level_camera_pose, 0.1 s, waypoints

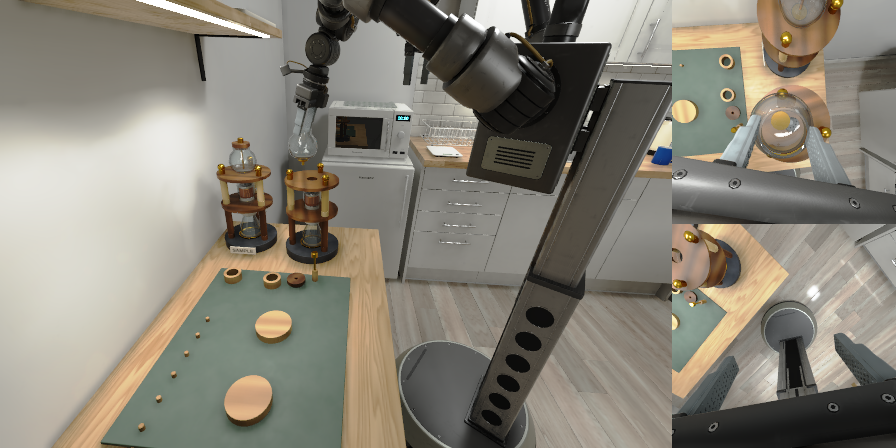R 242 35 996, 0 100 0, 61 0 79, 110. L -91 168 896, -28 95 11, 37 0 93, 53. Base. Camera 1361, 2 47 88, 100 -3 0
R560509499500600500561500579110 L477542474472595511537500593053 B500500500

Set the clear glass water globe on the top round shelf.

L483551480473596512540500592047
